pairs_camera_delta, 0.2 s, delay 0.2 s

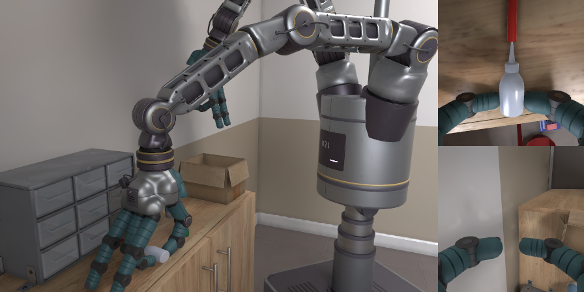R -117 -161 1360, -41 82 41, 79 54 -29, 23, tips 0 -27 208, 37 161 210, 0 24 211, -37 164 207. L -144 274 819, 0 98 22, 57 -18 80, 32, tips 0 32 208, 37 -159 210, 0 -28 210, -37 -160 210. Camera 442, 0 -98 -21

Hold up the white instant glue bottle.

R: position x=+0 y=+0 z=+0 rotation rx=+0.1 ry=+0.0 rz=+0.0 grip=-1 thumb thumb_x=+0 thumb_y=-1 thumb_z=+0 index index_x=+0 index_y=+5 index_z=-5 middle middle_x=+0 middle_y=-1 middle_z=+0 ring ring_x=+0 ring_y=+0 ring_z=-1 | L: position x=+0 y=+0 z=+0 grip=-16 thumb thumb_x=+0 thumb_y=-3 thumb_z=-1 index index_x=+0 index_y=+14 index_z=+10 middle middle_x=+0 middle_y=+5 middle_z=-2 ring ring_x=+0 ring_y=+13 ring_z=+10
